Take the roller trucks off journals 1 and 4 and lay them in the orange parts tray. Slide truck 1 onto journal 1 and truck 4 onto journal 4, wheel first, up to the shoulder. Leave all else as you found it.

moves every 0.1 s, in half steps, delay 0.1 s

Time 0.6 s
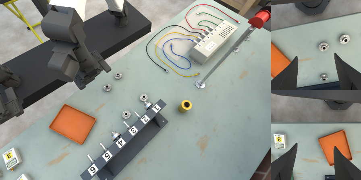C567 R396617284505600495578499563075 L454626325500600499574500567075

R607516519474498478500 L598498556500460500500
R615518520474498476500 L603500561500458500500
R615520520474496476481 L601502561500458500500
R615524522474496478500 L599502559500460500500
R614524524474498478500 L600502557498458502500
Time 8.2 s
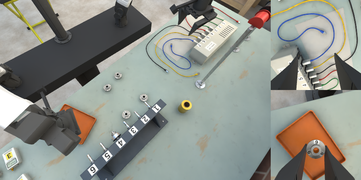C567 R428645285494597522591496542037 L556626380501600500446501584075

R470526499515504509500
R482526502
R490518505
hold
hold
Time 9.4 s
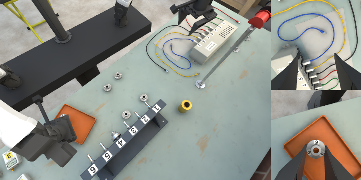C567 R422653284489594532592497540037 L556626380501600500446501584075

R498518504
R498510504504500502519
hold
hold
R498500502
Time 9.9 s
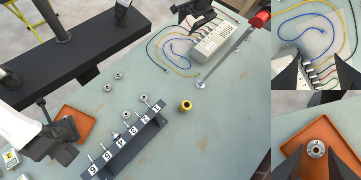C567 R422657284488593534592497540056 L556626380501600500446501584075

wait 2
R502490498500500498500
R505480492498500498500
R513468491494500496500
R519460490493498491500
R525460488485498487500
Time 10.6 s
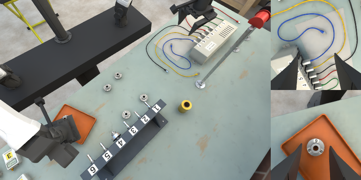C567 R423654283489594533591497540056 L556626380501600500446501584075

R533466489479498482500
R541476491474498476500
R545482492472498474500
R547486492470496473500
R549486492470496473500
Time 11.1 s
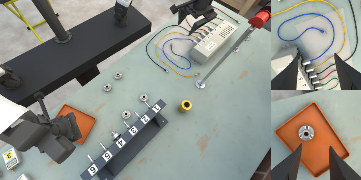C567 R431647281504599516590489543056 L556626380501600500446501584075

R549486494470498473500
R547484494472498474500
R547482492470498471500
R547482492470498471500
R547482492470498471500
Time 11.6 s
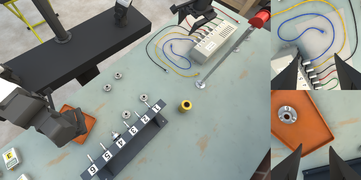C567 R443644279527596491585481549056 L556626380501600500446501584075

R549480492470498473500
R549478494470498473500
R549478494470498471500
R547480494470498471500
R547480494470498471500
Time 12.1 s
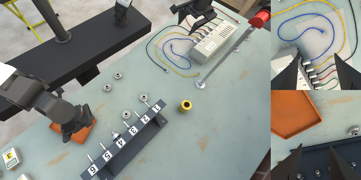C567 R455639277548582469579475556056 L556626380501600500446501584075

R547482496470496471500
R545482494470496473500
R543484492472498476500
R545484490474498476500
R543490486480498480500
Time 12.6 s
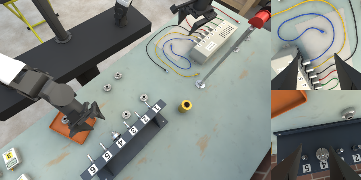C567 R466635275566559452571473565056 L556626380501600500446501584075

R540492481485498487500
R530498480491500493500
R521498486
R513500493
hold
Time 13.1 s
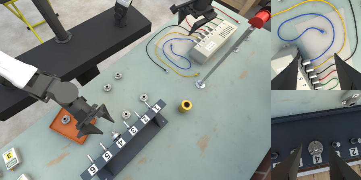C567 R474633271572545447568473568056 L556626380501600500446501584075

hold
hold
R505500492
R511502487500500502500
R518500477
R524500472
